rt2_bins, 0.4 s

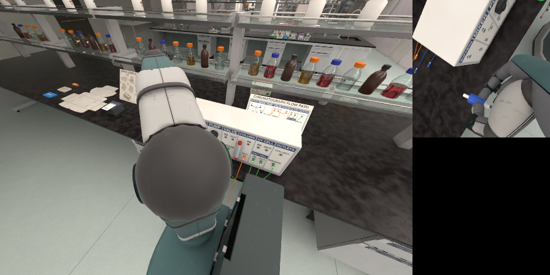R 388 -337 1281, 84 -38 -38, -47 -18 -86, 1, tips 19 35 106, 18 57 108, 7 46 63. Base. Head -66 46. Camera -27 99 1590, 29 -64 -72, -91 -41 0

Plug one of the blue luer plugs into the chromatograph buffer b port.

0 113 126 64 127 118 112 255 128 128 128 128 128 128 128 128 128 128 128 128 128 128
